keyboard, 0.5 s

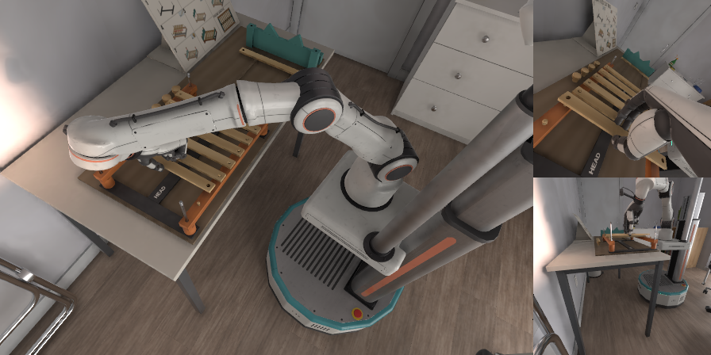R -229 720 500, 2 100 5, 48 -5 88, 21, tips 22 46 176, 34 89 178, 9 88 178, -14 60 80, -31 60 72. Base. Camera 1617, 7 84 54, 100 -8 0

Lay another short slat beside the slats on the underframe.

> f11 s1 i1 q1 l1 x15
